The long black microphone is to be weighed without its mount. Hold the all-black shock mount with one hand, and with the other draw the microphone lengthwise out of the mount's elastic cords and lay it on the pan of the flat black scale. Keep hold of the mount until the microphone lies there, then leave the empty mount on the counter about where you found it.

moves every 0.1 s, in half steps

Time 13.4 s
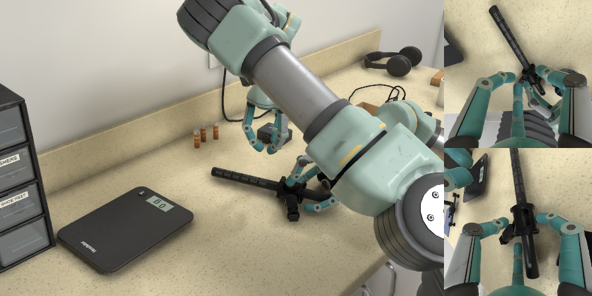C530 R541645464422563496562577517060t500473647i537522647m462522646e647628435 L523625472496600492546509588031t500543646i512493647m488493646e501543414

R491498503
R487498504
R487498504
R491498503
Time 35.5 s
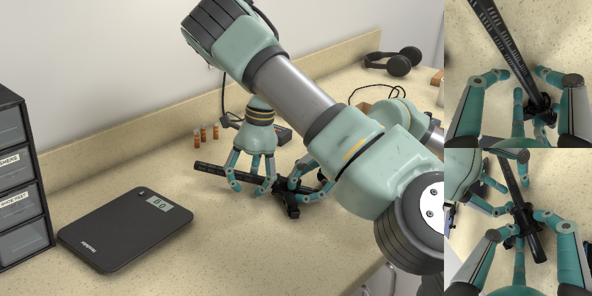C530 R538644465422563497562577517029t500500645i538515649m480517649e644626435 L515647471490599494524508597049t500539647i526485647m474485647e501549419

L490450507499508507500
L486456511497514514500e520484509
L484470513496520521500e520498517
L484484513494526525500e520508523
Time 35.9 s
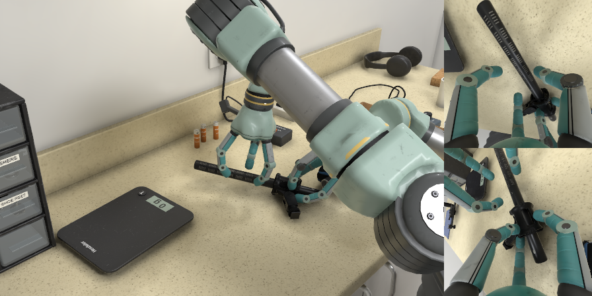C530 R538645465422563497562577517030t500499645i538515649m480517649e644626435 L512640473483598494530511595061t500539647i533481647m467481646e504545419

L484494513494530528500e521512524
L484496513494532528500e521512524
L486496511494532528500e520514523
L484496510494530528500e518514521
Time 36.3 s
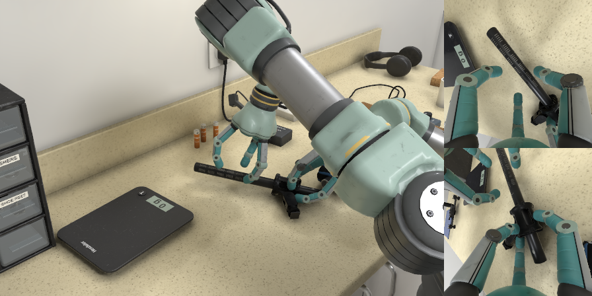C530 R538645465422563496562577517030t500499645i538515649m480517649e644626435 L508639475466594495544521587061t500539647i533481647m467481646e507547422

L484498510494530528500e515516521
L483496511496530530500e514516520
L486496511496530527500e513516518
L484498510496528527500e510518516
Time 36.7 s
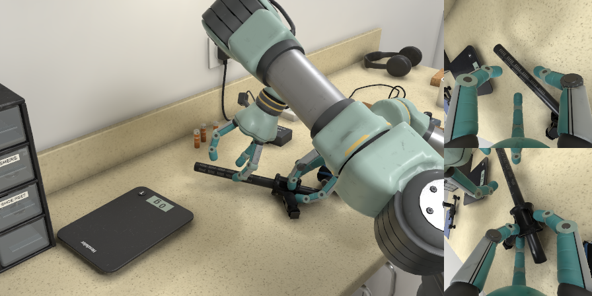C530 R538645465422563497562577517029t500499645i538515649m480517649e644626435 L505639478450586500555532577061t500539647i533481647m467481646e509549425

L486502508496526524500e507520516
L489510506497520520500e506522514
L491520503499514513500
L494524497499508507500
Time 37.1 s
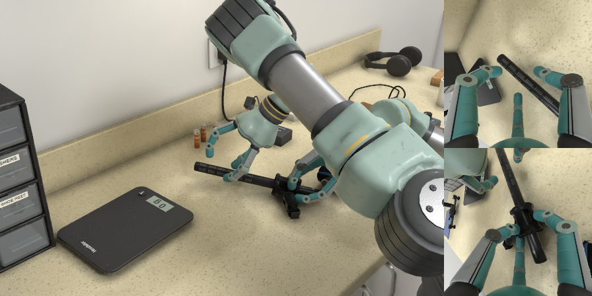C530 R538645465422563497562577517029t500500645i538515649m480517649e644626435 L502641479440580505560541569061t500539647i533481647m467481646e510552427

L496522496
L499514496
hold
hold
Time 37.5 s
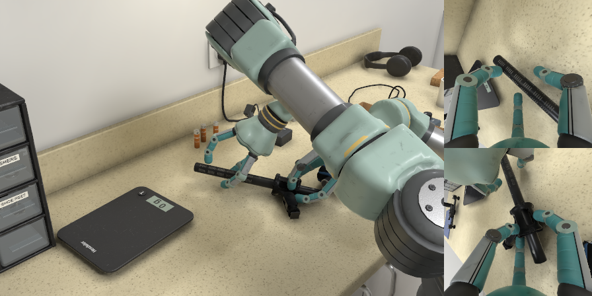C530 R538645465422563497562577517030t500499645i538515649m480517649e644626435 L501644479439579505561542568061t500539647i533481647m467481646e510554428

hold
L504500499
L503500500
L504502501
L503498500
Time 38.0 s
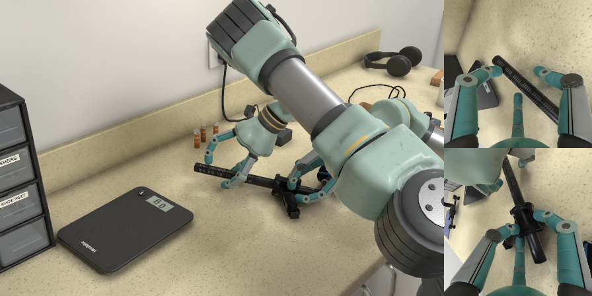C530 R538645465422563497562577517029t500499645i538515649m480517649e644626435 L501645479439579505560542568061t500539647i533481647m467481646e510554428

hold
hold
Lt500491500i496502500m509505500
Lt500490503m507504502
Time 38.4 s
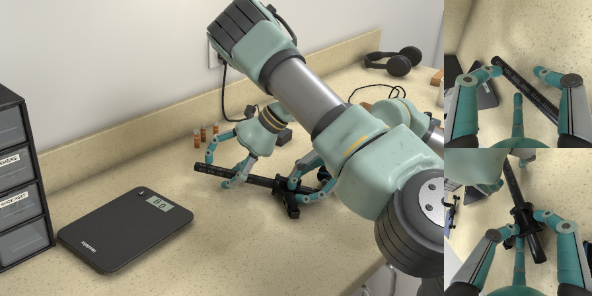C530 R538645465422563497562577517029t500500645i538516649m480517649e644626435 L501645480439579505561542568058t500537647i533481647m468482647e510554428

Lt500489503m507504502
Lt500487501i498501500m507504502
Lt500483498m509505501
Lt500486497m510506500
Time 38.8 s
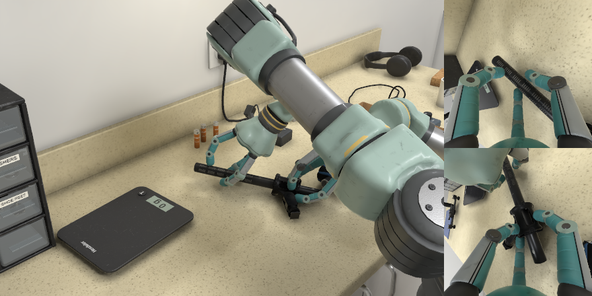C530 R538645465422563497562577517030t500499645i538515649m480517649e644626435 L501645480439579505561542568037t500520649i529483647m477487649e510554428

Lt500490497m511506498
Lt500489496i500501500m510505497
Lt500486495m513508495
Lt500484493i500503500
Lt500483491i499504500
Lt500482490i498506500
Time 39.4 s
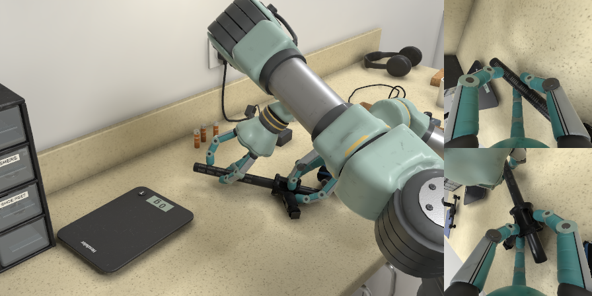C530 R538645465422563496561577517029t500500645i538515649m480517649e644626435 L502645480439579505560542568030t500513648i530481647m483488649e510554428

Lt500482489i497507500
Lt500477486i496508499
Lt500476485i495509498m514511493
Li494511498
L500496497t500478486i492511497m515513492
Li490511497
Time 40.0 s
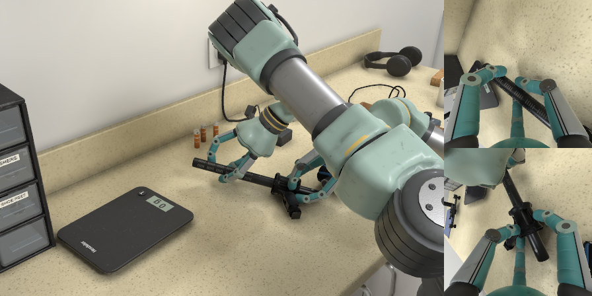C530 R538644465422563496561577518030t500501644i539515649m481518649e644626435 L502645480438579505560542568014t500497639i528490646m489493647e510554428

Lt500490493i498498500
Li503493502m509507495
Lt500493494i506492502m510508494
Lm510506494
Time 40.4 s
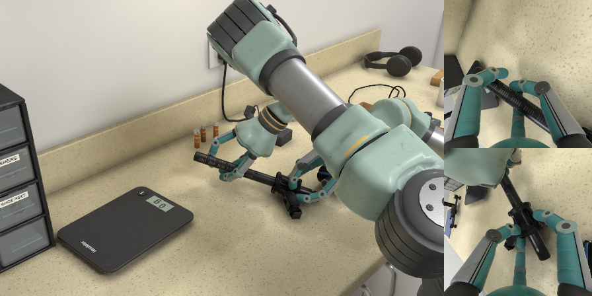C530 R538644465422563496561577517030t500500644i539515649m481518649e644626435 L501645480439579505561542568017t500492636i527486646m490495646e510554428

Lt500496497
Li501498500m509505495
Lt500497497m509504495
Lt500497497
Lm509504496
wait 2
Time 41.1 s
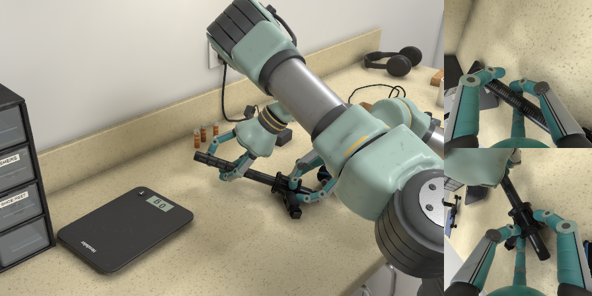C530 R538644465422562496561577517030t500501644i539515649m481519649e644626435 L501645480439579506561542568019t500492636i529483646m491496646e510554428

hold
L504494499
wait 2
Lt500521515i512493500m493496500
Lt500522513
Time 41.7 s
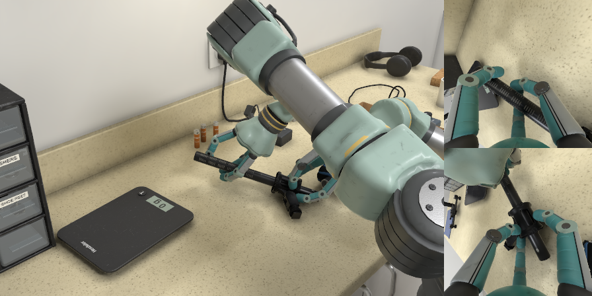C530 R538644465422562496561577517030t500500644i539515649m481518649e644626435 L502645480439579506561542568020t500499643i534481647m487495647e510554428

Lt500517508i513492500m493494499
Lt500513502i512491499m494494499
Lt500510501i510492498m494494498
Lt500510503i503496499m493495498
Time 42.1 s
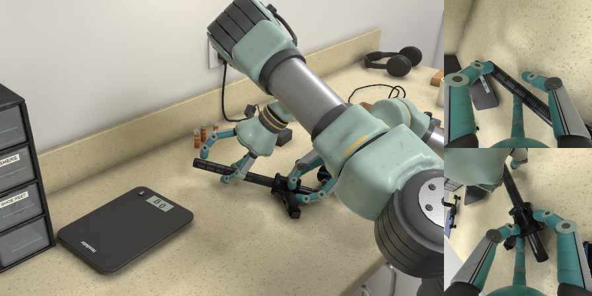C530 R538644465422563496561577517029t500500645i538515649m481518649e644626435 L502645480439579505561542568049t500518649i548472645m480488645e510554428

Li495503500m492495499
Lt500502501i492506501m487494501
Lt500497499i493505501m490495502
Lt500495498i495503501m494497502
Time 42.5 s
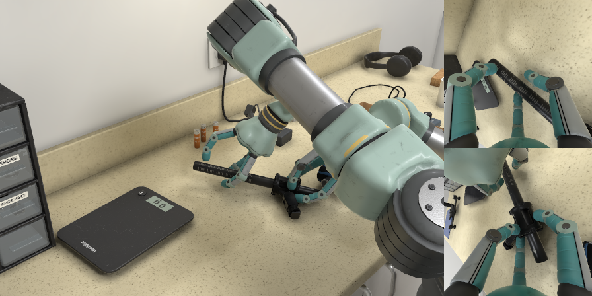C530 R538644465422563496561577517029t500500645i538515649m480517649e644626435 L502645480439579505561542568053t500520649i541476646m468482646e510554428

Lt500495497
hold
hold
hold
hold
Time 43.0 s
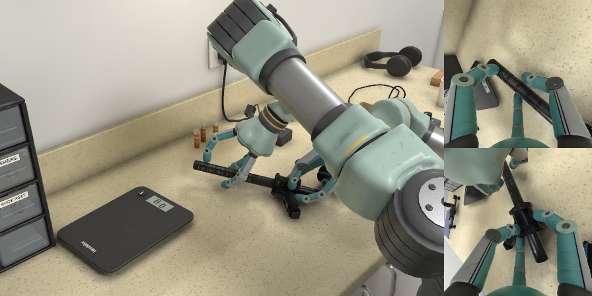C530 R538644465422563497562577517029t500500644i538515649m481517649e644626435 L502645480439579505561542568050t500516647i539477647m467481647e510554428

hold
L500498497
hold
Lt500499500
hold
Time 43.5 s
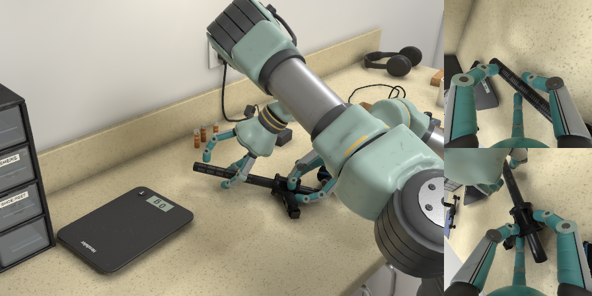C530 R538645465422563497562577517029t500499645i538515649m480517649e644626435 L501645480439579505561542568050t500516647i539477647m467481647e510554428

hold
Lt500518500i491506500m504502500
L501496496
L501494493i492505500m503502500
L500492489
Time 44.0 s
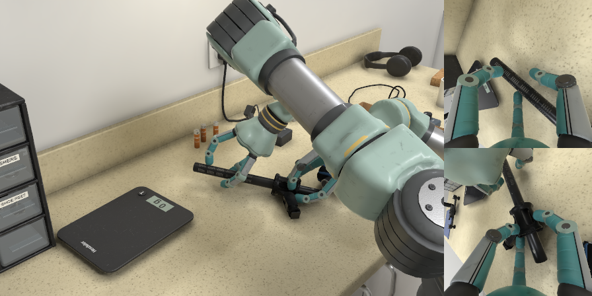C530 R538645465422563497562577517029t500499645i538515649m480517649e644626435 L501645479439579505561542568052t500532647i531482647m470483647e510554428

L500492486
L497492486
L499492490
hold
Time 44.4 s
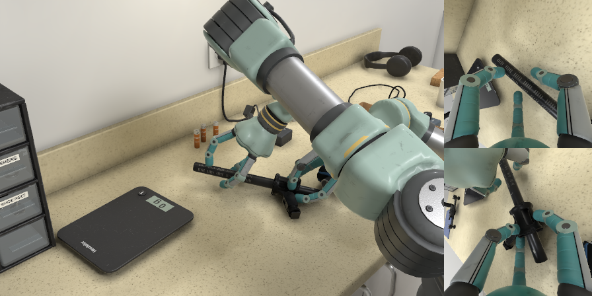C530 R538644465422563497562577517029t500500645i538515649m480517649e644626435 L501644477439579506561542568051t500533647i530483647m471483647e509553427

hold
hold
Lt500489500i497502500m509505500
L503498497t500486500m507504502
Lm507504502
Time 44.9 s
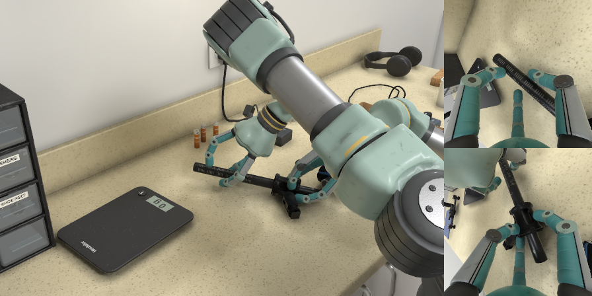C530 R538645465422563497562577517029t500499645i538515649m480517649e644626435 L501644477439579505561542568041t500526647i528484647m476486647e509553427

Lt500489499i498501500m507504502
Lt500487497i497501499m507504501
Lt500486495i496502499m509505499
Lt500488495i496503499m511506498
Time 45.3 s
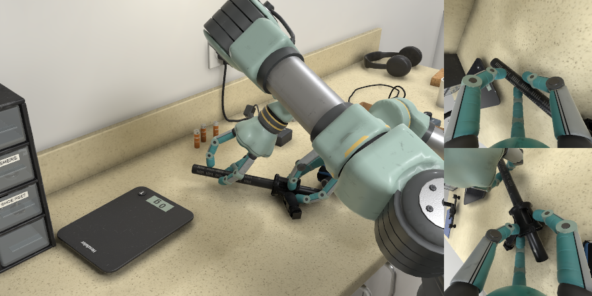C530 R538645465422563496562577517029t500499645i538515649m481517648e644626435 L501644477439579506561542568030t500517647i526484647m482489650e509553427

Lt500492494i496504499m511507497
Lt500494495i496505499m511507497
Lt500497495i496506499m512508496
hold
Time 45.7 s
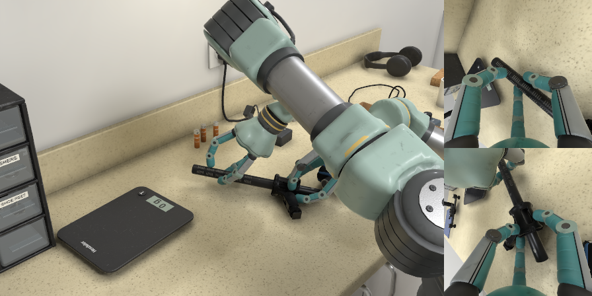C530 R538645465423563496562577517029t500500645i538515649m481517648e644626435 L501644477439579505560542568029t500519645i527486647m484492650e509553427

hold
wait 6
Lt500499501i499499500m505503498
Lt500500501i499500500m501500500
Lt500501500i501499500m499499500
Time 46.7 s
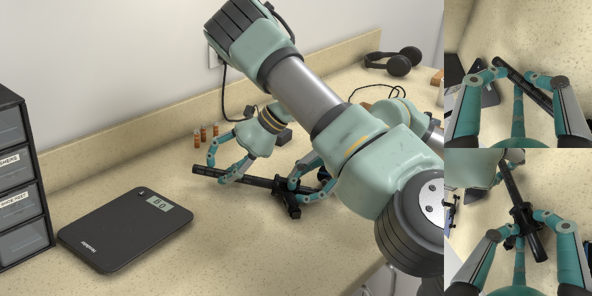C530 R538645465423563496562577517029t500499645i538515649m481517648e644626435 L501644477439579505560542568030t500522646i527487647m484492651e509553427

L503496497t500502499i503499500m497499500
Lt500504499i505498500m496498499
Lt500509500i507496500m492495498
Lt500518501i512491500m482488497
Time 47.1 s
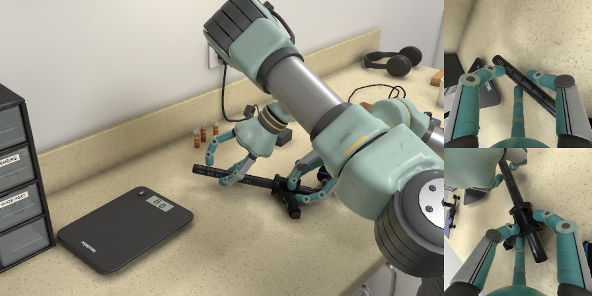C530 R538645465422563496562577517029t500499645i538515649m480517648e644626435 L501644477439579505560542568043t500529646i533484647m479489649e509553427

L501496499t500514501i508493500m484490497
Lt500507501i503496500m489493498
Li497500500
L503490500i495502500m499499499
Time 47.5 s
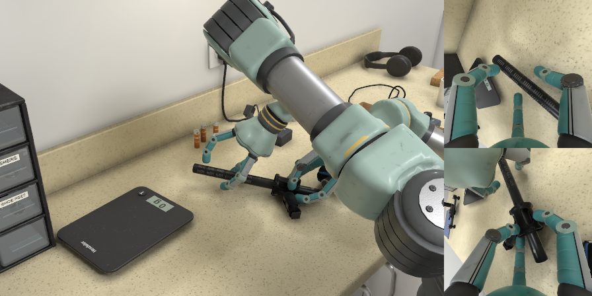C530 R538645465422563496562577517029t500500645i538515649m480517648e644626435 L501644477439579505561542568065t500539647i537479647m466480647e509553427

L506478500
L508466500500496497500
L513462499501490493500
L518468499502482484500
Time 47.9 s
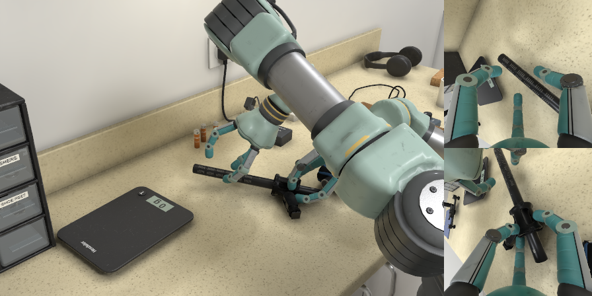C530 R538645465422563497562577517029t500499645i538515649m480517648e644626435 L502639478441581504559540570062t500539647i534480647m466480646e509550426

L523478494502476479500
L524486490502470476500
L524490490502468473500
L524492490502468473500
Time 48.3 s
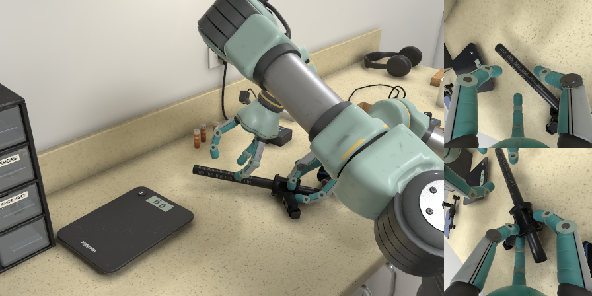C530 R538645465422563497562577517029t500499645i538515649m480517648e644626435 L506637477451587496553532578062t500539647i534480647m466480646e507550424

L524494490502468473500
L524494487502468473500
L524494487502468473500e476522493
L524494487502468473500e475524491
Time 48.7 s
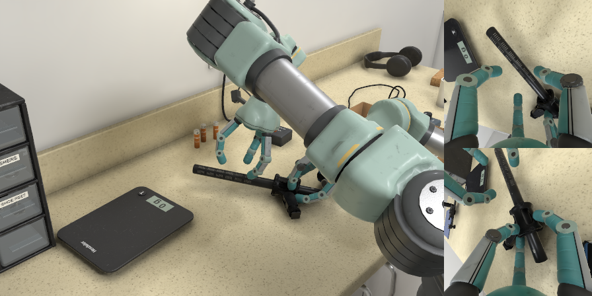C530 R538645465422563497562577517029t500500645i538515649m480517648e644626435 L511637475470595489540523589062t500539647i534480647m466480646e503552422

L523494489500470475500e476524493
L523500489500472477500
L520506489500476480500
L516518487500484486500
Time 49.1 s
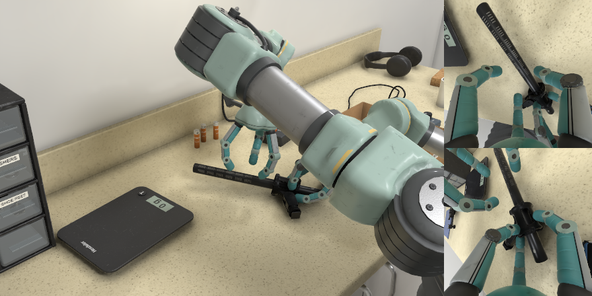C530 R538645465422563497562577517029t500500645i538515649m480517648e644626435 L515638473485598485527518594062t500539647i534480647m466480646e499555420

L511526489
L509530489
L507530490
L506524492
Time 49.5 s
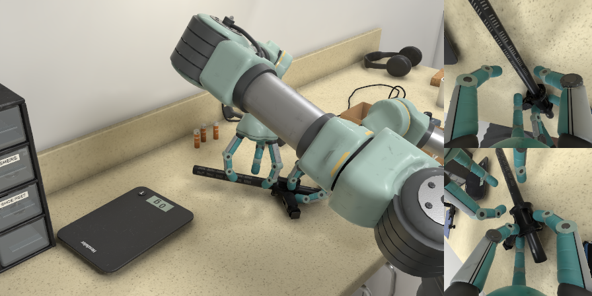C530 R538645465422563497562577517029t500499645i538515649m480517648e644626435 L516643471488598485526518595062t500539647i534480647m466480646e497558420

hold
hold
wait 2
Lt500502500i492505502m508505502
L501496499500498500500i493504503m507504503
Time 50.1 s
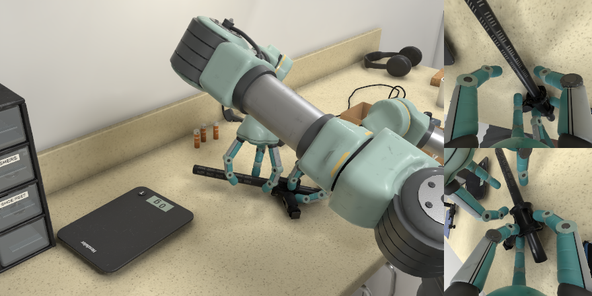C530 R538645465422563497562577517029t500499645i538515649m480517648e644626435 L516644471488598485526518595061t500539647i533481647m467481647e497559420

Li492504502m507504503
Li490506500m509505501
Li488507498m511506499
Li488507498m512507498
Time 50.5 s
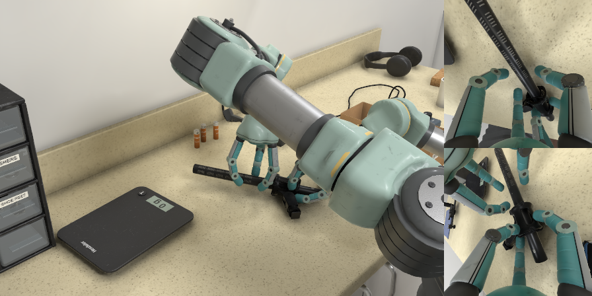C530 R538645465422563497562577517029t500500645i538515649m480517648e644626435 L516644471488598485525518595045t500541647i521488649m477487649e497559420

Li491505498m511506498
Lm507504498
Li497502499
hold
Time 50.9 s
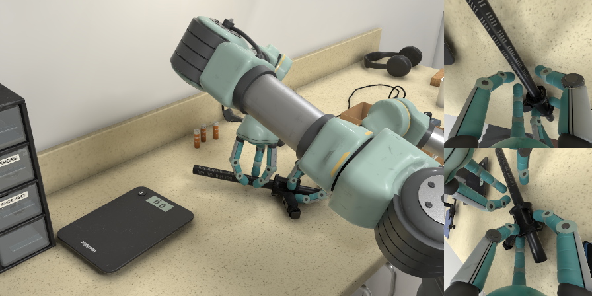C530 R538645465422563497562577517029t500499645i538515649m480517648e644626435 L516644471488598485525518595031t500541647i513493647m487493647e497559420

hold
L501498496
L501500496
hold
hold
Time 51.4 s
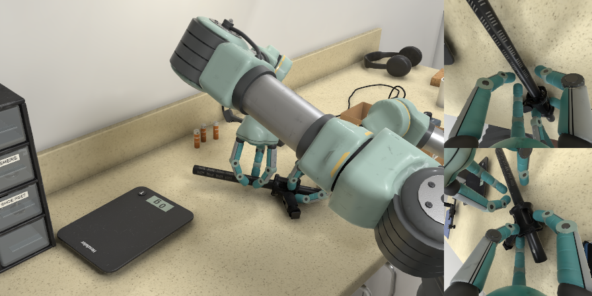C530 R538645465422563497562577517029t500499645i538515649m480517648e644626435 L516645471488598485525518595030t500541647i512493647m488493647e497559420

hold
L501500496t500495500i496502500m504502500
L501502496i495503500m505503500
Lt500494500
Lt500494500i495503500m505503500
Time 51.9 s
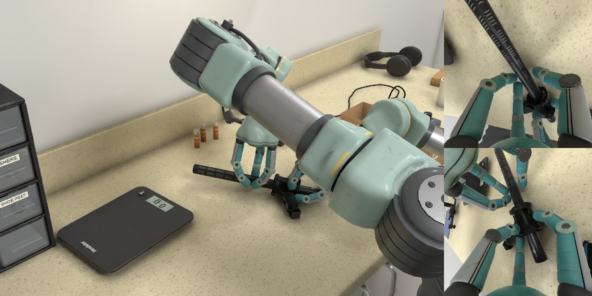C530 R538645465422563497562577517029t500500645i538515649m480517648e644626435 L516645471488598485525518595020t500536647i508495647m492495647e497560420

Lt500494500i495503500m505503500
Lt500494500
Lt500498499i497502498m503502498
Lt500488496i485509489m515508489
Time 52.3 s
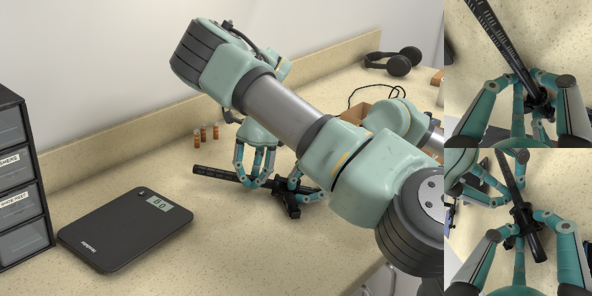C530 R538645465422563497562577517029t500499645i538515649m480517648e644626435 L516645471488598485525518595015t500532647i506497648m493496648e497560420

Lt500478490i473515477m526515477
Lt500471486i467518468m533518469
Lt500472487i468518470m532517471
hold
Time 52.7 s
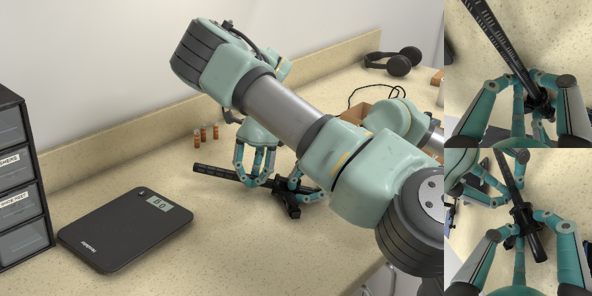C530 R538644465422563497562577517029t500500645i538515649m480517648e644626435 L516646471488598485525518595010t500529646i505498646m495498646e497560420

hold
L497496497510502499500
L492496497521502496500e475494472
L487496496531504492500e462488453
L487496496537502489500e457488445
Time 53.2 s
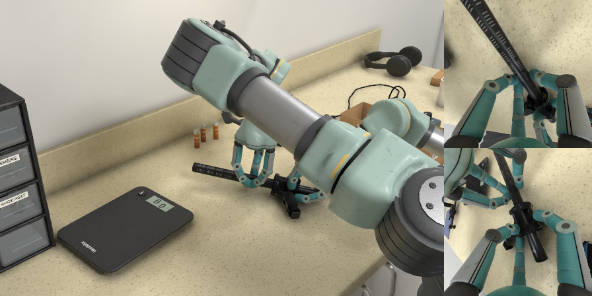C530 R538645465422563497561577517029t500500645i538515649m481517648e644626435 L515646471490599494527509596010t500529646i504498646m495498646e493559416

L489498494541502488500e447504435
L490498496542502489500e442520433
L494498497531502492500i469517471
hold
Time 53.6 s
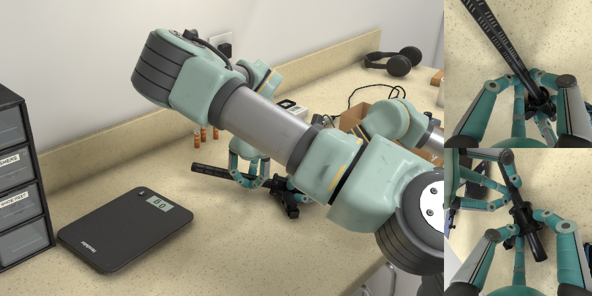C530 R537645465422563497561577518029t500499645i538514649m481516648e643626435 L514646470497599516529486595010t500530646i504499645m494499646e484560404

hold
L499496501
hold
L497496500504498501500
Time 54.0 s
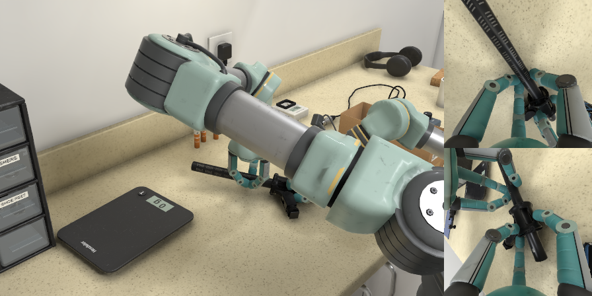C530 R537645465422563497561577517029t500499645i538514649m481516648e643626435 L514646471497598518529484594010t500530646i504499645m494499646e483560404

L494496500514500497500
L493498499525500495500e475512463
L492498497534502492500
L492500497538502490500
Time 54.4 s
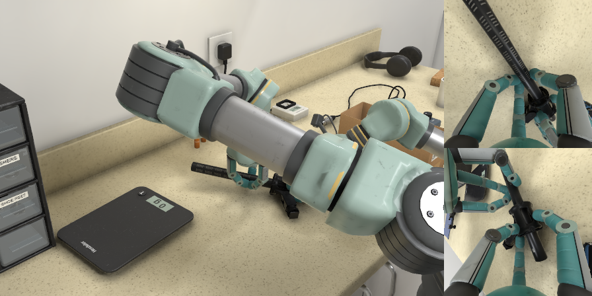C530 R537645465422563497561577518029t500499645i538514649m481516648e643626435 L514646471500596528529473592010t500530646i503499645m494499646e480562398

L493500499540502489500
L493502499540502489500
L494498500528500492500
Lm533516471
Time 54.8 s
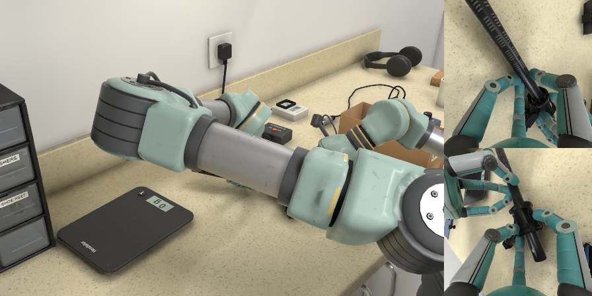C530 R537645465422563497561577518028t500499645i538514649m481515648e643626435 L514647471507588548529452583010t500530646i503500645m493500646e473570388

hold
hold
hold
L497494500490498504500
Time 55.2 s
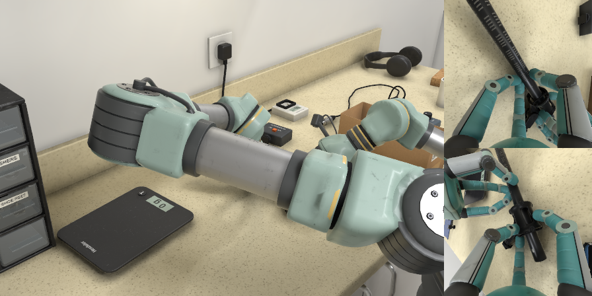C530 R537645465422563497561577517028t500499645i538514649m481515648e643626435 L514647471507587549528451582010t500530646i503500645m494500646e473570387

L499492501479496507500
L500490503479496507500
L501488501
L499490499
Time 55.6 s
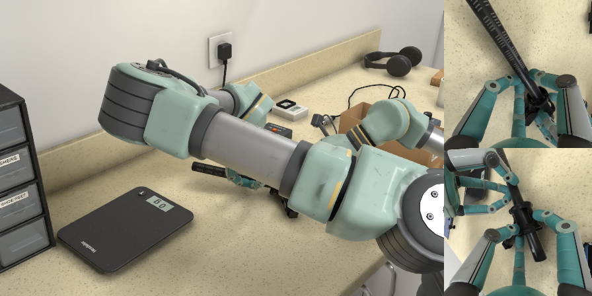C530 R537645465422563497561577517028t500499645i538515649m481515648e643626435 L514646471504592540529461587010t500529646i503499645m494499646e476565392

L497490497
hold
L497494500
L499494501
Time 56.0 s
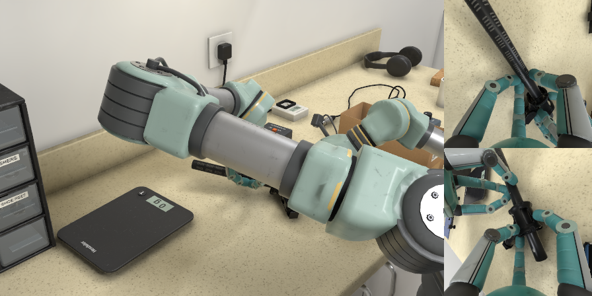C530 R537645465422563497561577518028t500499645i538514649m481516648e643626435 L514646471504592540529461587010t500529646i503499645m494499646e476565392

hold
hold
L501494499499498501500
L506496497497498503500
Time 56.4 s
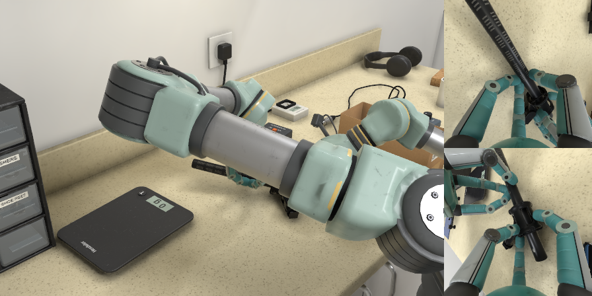C530 R537645465422563497561577517028t500499645i538515649m481516648e643626435 L514645471504592539529461588010t500529646i503499645m494499646e476565392

L509496497
L511498497
L513498496
L513496496
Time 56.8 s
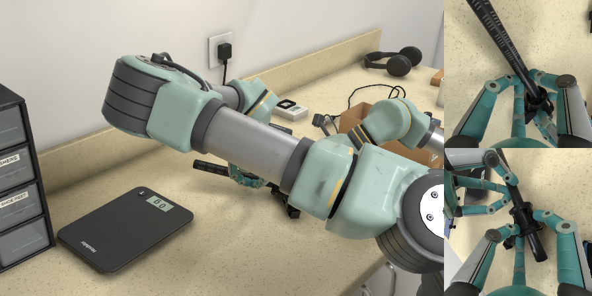C530 R538644465422563497562577517029t500500645i538515649m481516649e644626435 L515646471502592539528462588010t500529646i503499646m494499646e477564394

L511496494
hold
hold
hold
Rm506495498 L501498499497502500500
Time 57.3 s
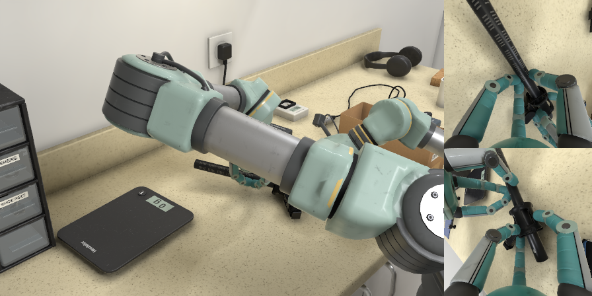C530 R538644465422563497562577517029t500500644i538516649m481517649e644626435 L516645470502592539528462588010t500529646i504499646m494499646e477564394

L497498500494502500500
L497496500490500501500
L499494499487500504500
L500494500483498506500
